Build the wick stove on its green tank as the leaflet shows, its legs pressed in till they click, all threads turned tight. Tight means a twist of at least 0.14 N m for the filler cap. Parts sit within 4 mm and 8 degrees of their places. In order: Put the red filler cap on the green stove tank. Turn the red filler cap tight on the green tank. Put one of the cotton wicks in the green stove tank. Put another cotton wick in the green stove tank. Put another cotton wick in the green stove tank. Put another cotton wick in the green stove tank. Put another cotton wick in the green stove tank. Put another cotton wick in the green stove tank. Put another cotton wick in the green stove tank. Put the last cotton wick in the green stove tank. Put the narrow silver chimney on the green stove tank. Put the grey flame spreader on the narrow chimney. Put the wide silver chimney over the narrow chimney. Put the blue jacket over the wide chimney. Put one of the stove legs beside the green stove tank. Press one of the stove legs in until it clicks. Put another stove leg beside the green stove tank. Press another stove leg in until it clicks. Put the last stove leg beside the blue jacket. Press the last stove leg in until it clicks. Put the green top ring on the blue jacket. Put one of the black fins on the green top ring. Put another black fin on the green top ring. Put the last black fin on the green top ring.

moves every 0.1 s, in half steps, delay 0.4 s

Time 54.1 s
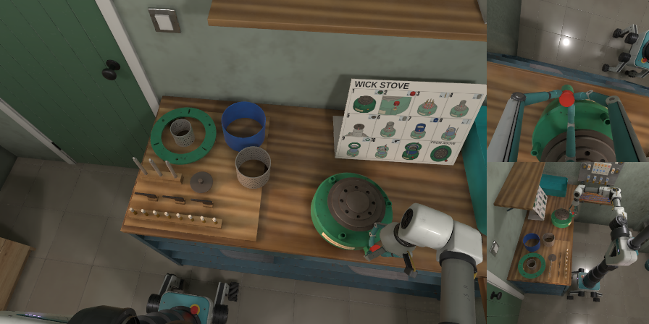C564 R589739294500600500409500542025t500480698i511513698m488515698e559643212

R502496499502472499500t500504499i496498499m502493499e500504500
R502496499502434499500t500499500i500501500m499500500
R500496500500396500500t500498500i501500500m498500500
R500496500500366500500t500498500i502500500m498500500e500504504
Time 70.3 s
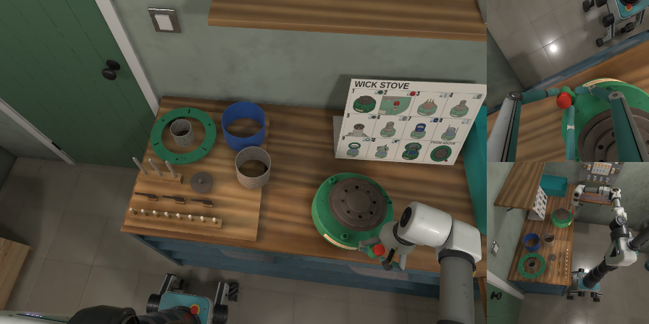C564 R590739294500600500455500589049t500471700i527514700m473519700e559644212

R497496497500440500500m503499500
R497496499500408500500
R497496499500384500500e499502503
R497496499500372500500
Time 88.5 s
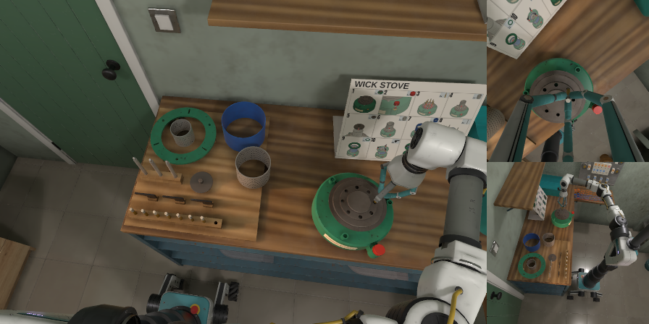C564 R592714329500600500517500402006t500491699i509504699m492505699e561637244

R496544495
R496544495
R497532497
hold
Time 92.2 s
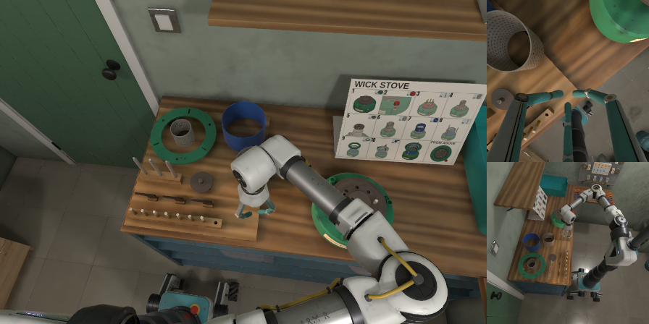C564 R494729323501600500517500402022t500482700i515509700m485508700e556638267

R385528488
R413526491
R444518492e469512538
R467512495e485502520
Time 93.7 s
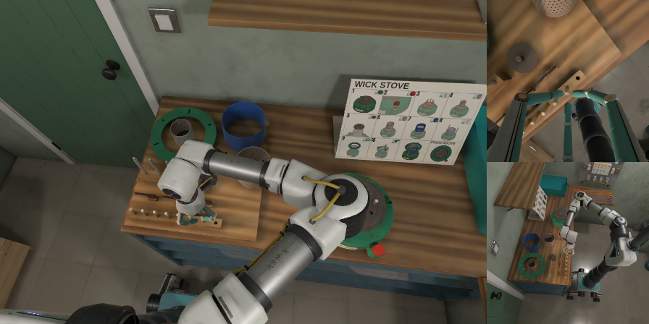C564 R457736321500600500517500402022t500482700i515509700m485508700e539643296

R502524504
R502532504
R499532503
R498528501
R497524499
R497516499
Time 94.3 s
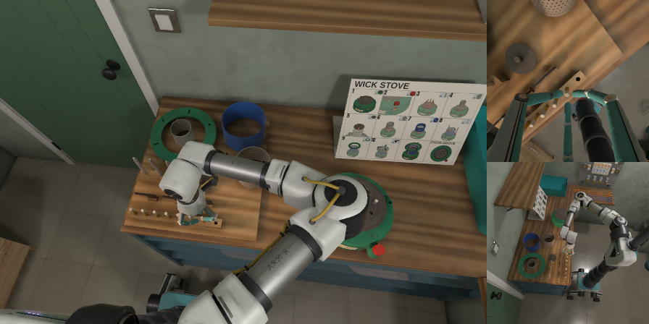C564 R457739321500600500517500401022t500482700i515509700m485508700e539644296

hold
hold
hold
hold
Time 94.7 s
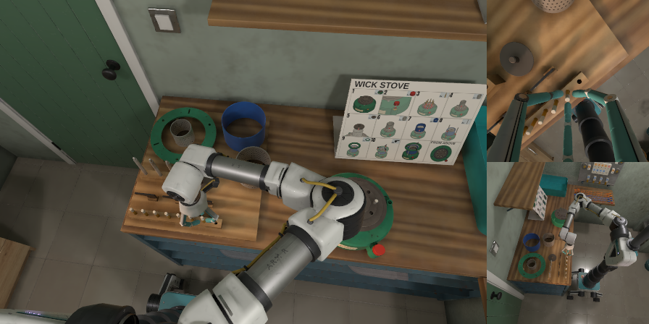C564 R457743321500600500517500402022t500482700i515509700m485508700e538646297

Rt500509500i493496500m507496500
hold
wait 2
Rt500502499i497498499m504498499
Rt500503499i495497498m505497498
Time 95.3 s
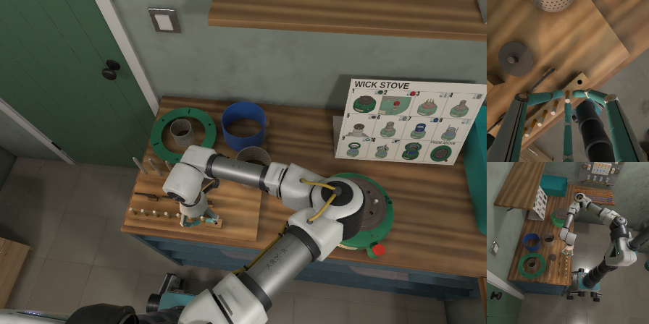C564 R457744321500600500517500402014t500487700i512507700m488507700e538647297

Rt500504498i494496497m507496497
Rt500504498i492495496m507496497
Rt500505498i492495496m508495497
Ri491495496m509495496
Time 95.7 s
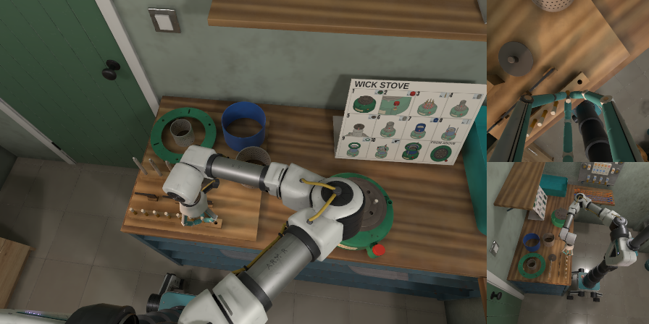C564 R457744321500600500517500402007t500491700i509505700m491505700e538647297

hold
hold
R499476498
R499454498
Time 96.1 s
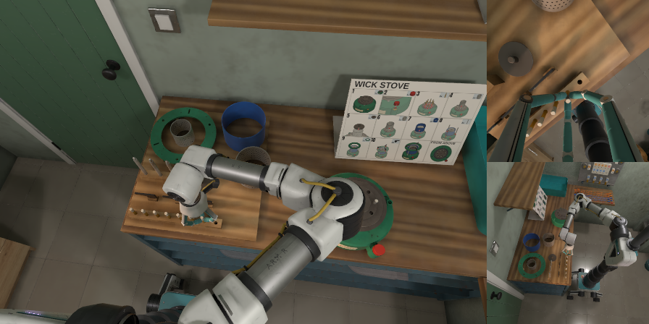C564 R457744321500600500517500402006t500491699i508504699m492504700e538647297

R499434498
R501428497
R514430498500498500500
R532434499500496500500
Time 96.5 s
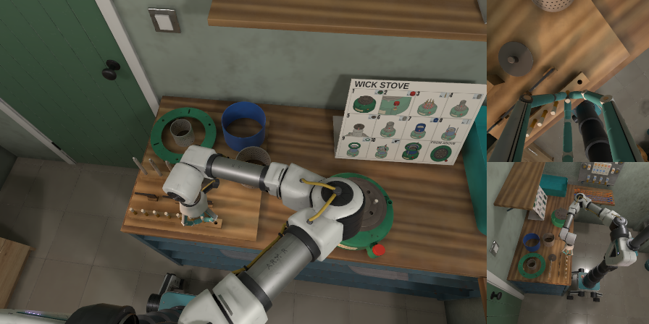C564 R457743321500600500517500402006t500491699i508504699m492504699e539646296

R565438497500494500500e554464430
R594440499500494500500
R619444497500492500500
R633450497500492500500
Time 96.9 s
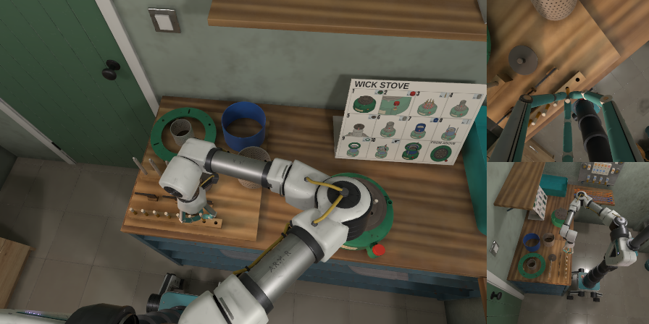C564 R458732321500600500518500402006t500491699i508504699m492504699e541641294

R642456498499492498500
R644462499499492498500e557492363
R644464499499492498500e547494367
R644466499500492500500e538498371
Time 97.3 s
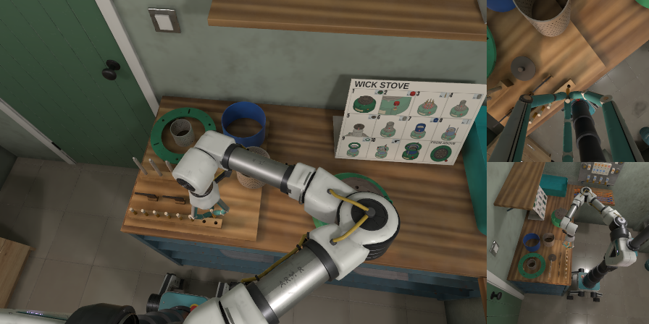C564 R473724321500600500521500402006t500491699i508504699m492504699e551637278

R645468496500492500500e527504380
R648470497499492498500e522506389
R648472497499492498500e516506399
R646472498499492498500
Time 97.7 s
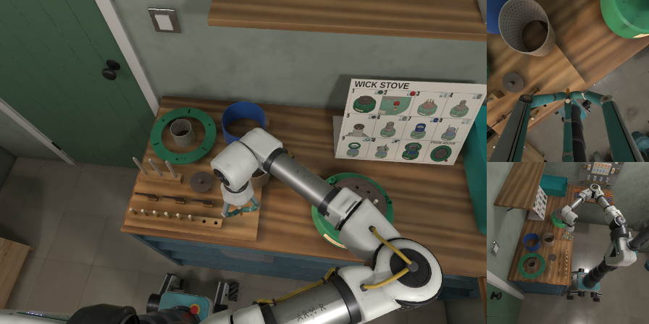C564 R495718321500600500525500403006t500491699i508504699m492504699e559636258

R646472498499492498500
R646474498501492497500
R647474495502492499500
R647476495502492499500
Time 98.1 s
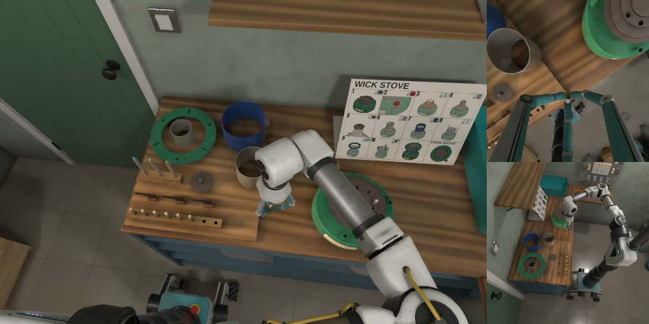C564 R517714321499600500529500404006t500491699i508504699m492504699e562636242

R647476495500490500500
R648478497499490498500
R649480499
R649484499501492497500
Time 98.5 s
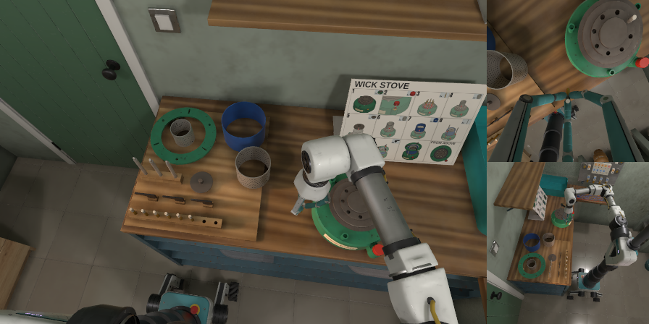C564 R540710320499600500533500406006t500491699i508504699m492504699e562637233

R642494500501492497500
R632502502501492497500
R611512503501494497500
R585516503501494497500
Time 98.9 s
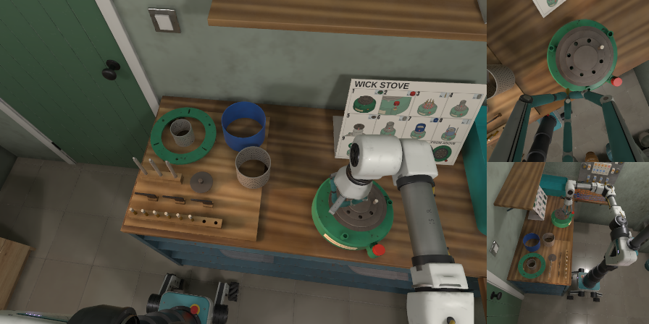C564 R563708320499600499538500407006t500491699i508504699m492504699e562637231

R553520500
R526520499
R508516499
R500512500
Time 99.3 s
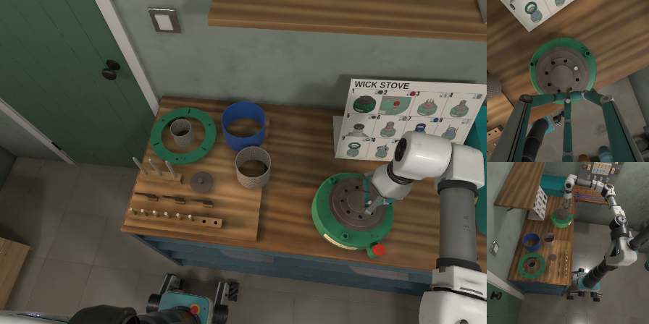C564 R583708320499600500541500409006t500491699i508504699m492504699e562637233

hold
R497502497
hold
hold
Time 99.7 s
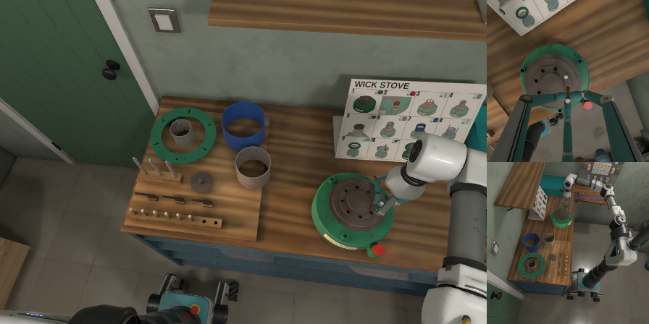C564 R588712320500600500542500409006t500491699i508504699m492504699e562638234

hold
hold
hold
R495496498
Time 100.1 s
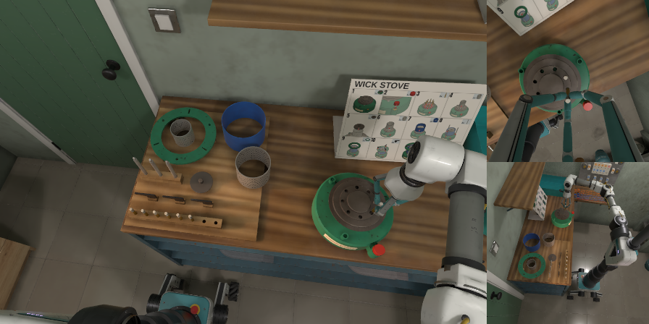C564 R588713320500600500542500409006t500491699i508504699m492504699e562638234

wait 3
R496502495
R493510494
R493518494
R494520496
R497522497
R497526497
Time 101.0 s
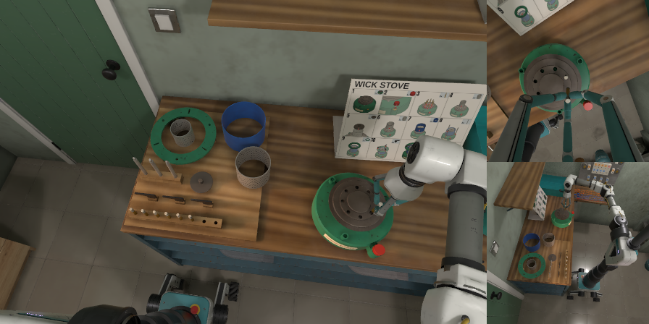C564 R588713320500600500542500409006t500491699i508504699m492504699e562638234

R499532498
R497540499
R497544499
R497544499
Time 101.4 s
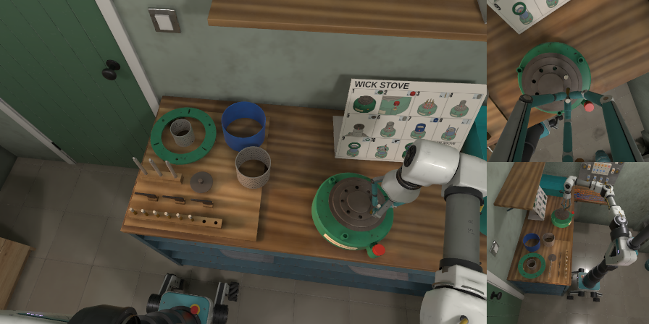C564 R587716320500600500542500409006t500491699i508504699m492504699e562638234

R497530499
hold
hold
hold
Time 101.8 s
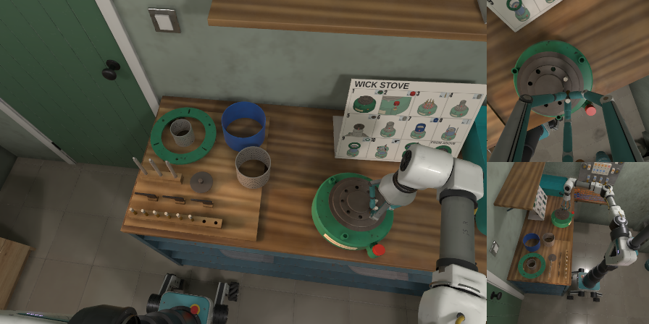C564 R588723320500600500542500409006t500491699i508504699m492504699e562639234

R497498497
hold
hold
Rt500501500i499500500m501500500
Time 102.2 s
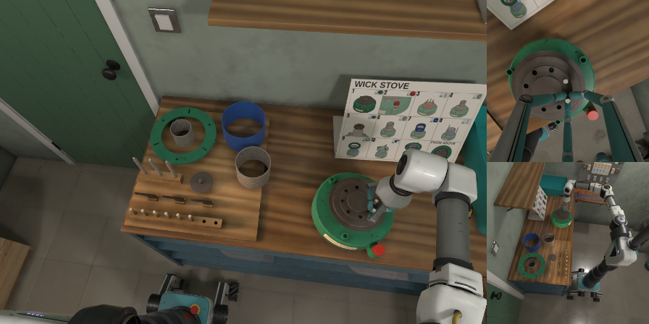C564 R588726320500600500542500409006t500491699i508504699m492504699e562639235

Rt500501500i500500501m500500501
Rt500499500i501500500m499500500
R497494499t500498499i501500499m499500499
R495480498t500497500i502501499m498501499
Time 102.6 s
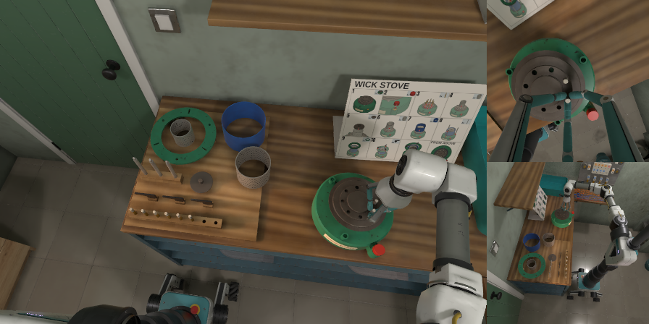C564 R588726320500600500542500409006t500490699i509504699m492504699e562639235

R490466498t500497500
R473458499t500495500i505503500m495503500
R450458496i504503500m496503500
R416468498t500497500
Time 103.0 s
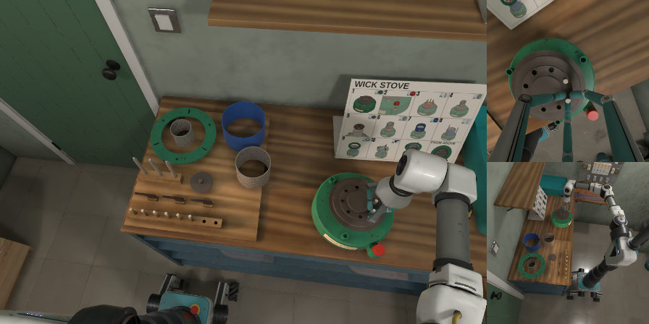C564 R588726320500600500542500409010t500488699i510505699m490505699e562639235

R385476497
R360486497
R345494497
R341502497
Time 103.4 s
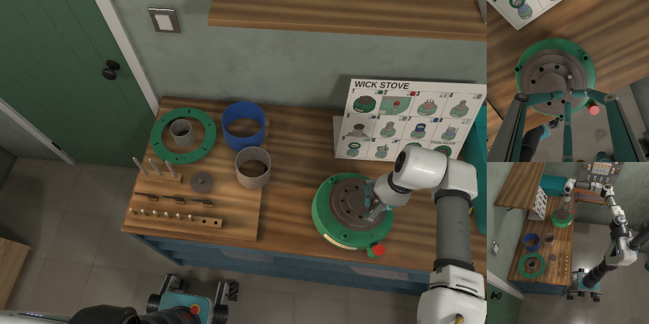C564 R582720320500600500542500409021t500483699i515508699m485508699e562639233

R338508496
R337510499
R337512499
R336514497
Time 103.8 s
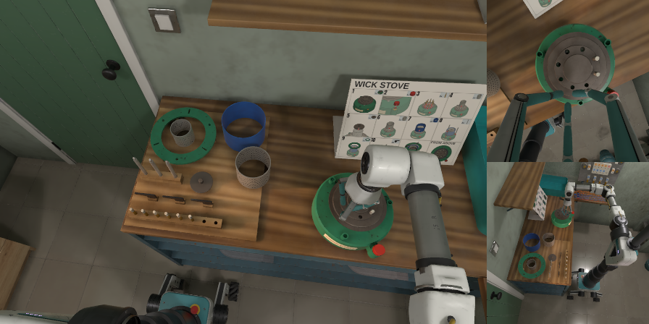C564 R561719321501600500542500409021t500483699i515508699m485508699e562639231

R338514496e499502555
R338516496e495502566
R338516496e490504579
R338516496e487508587
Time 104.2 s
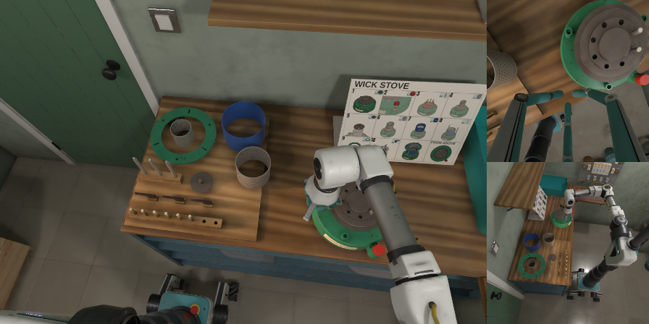C564 R537721321501600500542500409021t500483699i515508699m485508699e562639236

R339518498e481508599
R339516498
R339516498
R338518496
